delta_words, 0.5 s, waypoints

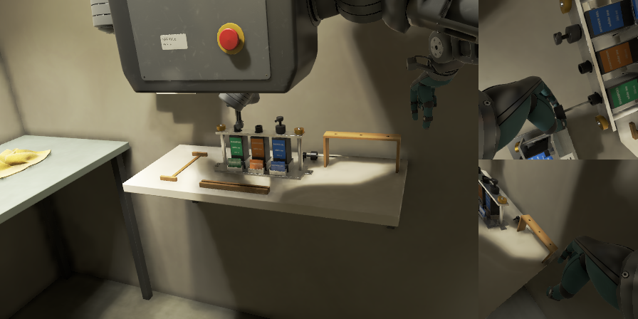R 418 343 988, -1 100 -1, 4 1 100, 37, tips 15 11 124, 15 83 125, 7 44 74, -10 40 65. L -45 324 1257, -53 33 78, -82 1 -57, 13, tips 15 -27 124, 15 -66 125, 6 -44 63, -10 -42 56. Base. Camera 545, -4 38 92, 100 10 0

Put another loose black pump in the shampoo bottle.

R right 0 open 1t500500500i500500500m500500500r500500499 L left 1 down 54 tipaway 0 close 13t502482495i503517494m500500500r500500500 B500500500
